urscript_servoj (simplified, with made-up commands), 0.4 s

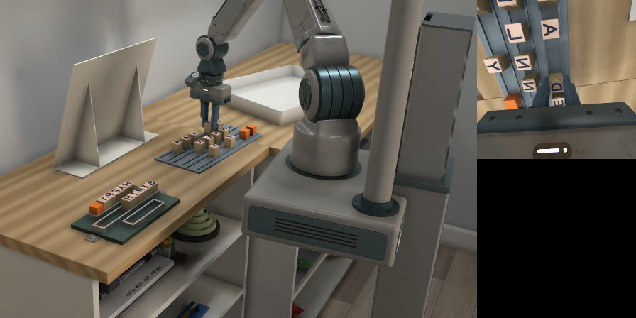R joints 56 47 21 101 -27 37 -97, 460 -335 842, 0 0 -100, 98 -20 0, 21. Torso joints 543. Base. Camera -176 1294 1505, 29 -87 -40, -94 -34 5
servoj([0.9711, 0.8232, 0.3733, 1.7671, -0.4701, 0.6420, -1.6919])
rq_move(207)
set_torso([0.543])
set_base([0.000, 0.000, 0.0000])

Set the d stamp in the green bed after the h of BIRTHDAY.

servoj([0.9298, 0.6500, 0.4235, 1.9070, -0.4155, 0.6736, -1.6204])
rq_move(227)
set_base([0.000, 0.000, 0.0003])
